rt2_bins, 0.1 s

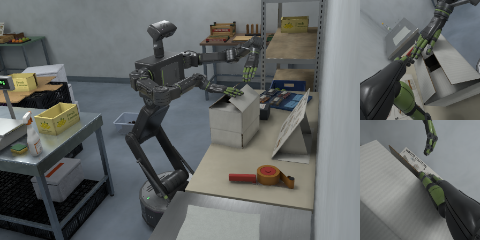R 490 52 1043, 35 17 -92, 84 39 39, 31, tips 58 103 75, 26 144 97, 5 154 101, -17 145 98, -39 120 89. L 530 230 1136, -1 0 -100, -24 97 0, 96, tips 15 36 106, 21 -129 107, 4 -130 108, -12 -131 105, -31 -125 83. Base. Camera 1576 -1528 1845, -62 66 -42, 76 65 -9

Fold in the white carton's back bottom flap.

0 126 126 134 128 129 129 173 127 129 128 128 128 128 128 128 128 128 128 128 128 129 128 128 128 128 128 128 128 0 128 128 128 128 128 128 128 128 128 128 128 128 128 128 128 128 128 128
